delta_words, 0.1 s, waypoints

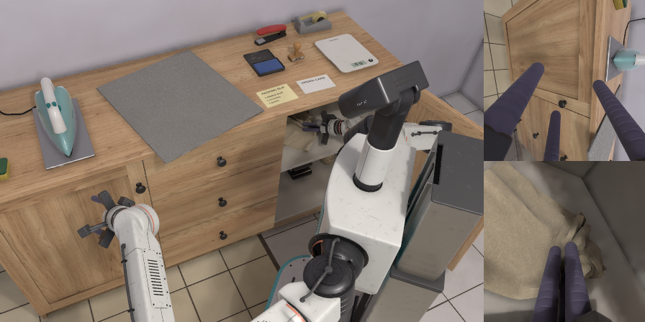R 307 1402 1478, -75 45 48, -38 -89 24, 10. L -363 1040 740, -55 61 57, -43 -79 44, 81. Camera 1855, 1 74 67, 100 -2 0

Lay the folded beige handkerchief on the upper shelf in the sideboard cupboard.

R down 5 near 3 tipaway 0 close 4 L right 0 tipaway 0
